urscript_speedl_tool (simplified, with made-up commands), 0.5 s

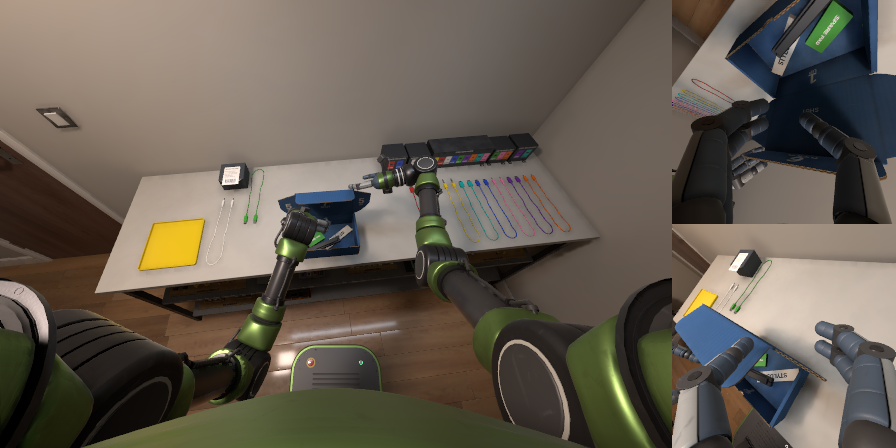R 89 684 605, -67 61 42, 70 32 64, 68, tips 0 -43 145, 12 42 146, -12 42 147. L -60 722 458, 42 79 45, -82 12 56, 34, tips 0 26 145, 12 -25 146, -12 -25 146. Base. Head 0 58. Camera 1739, 0 85 53, 100 0 0

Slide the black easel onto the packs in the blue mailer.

right: speedl(in_tool([0.000, 0.000, 0.000, 0.00, 0.00, 0.00]), a=5)
right: rq_move(119)
right: set_thumb([0.000, 0.000, 0.000])
right: set_index([0.000, 0.000, 0.000])
right: set_middle([0.000, 0.000, 0.000])
left: speedl(in_tool([0.012, -0.024, 0.061, -0.13, 0.39, 0.55]), a=5)
left: rq_move(187)
left: set_thumb([0.000, 0.000, 0.000])
left: set_index([0.000, 0.000, 0.000])
left: set_middle([0.000, 0.000, 0.000])
set_base([0.000, 0.000, 0.000])
set_head([0.00, 0.00])
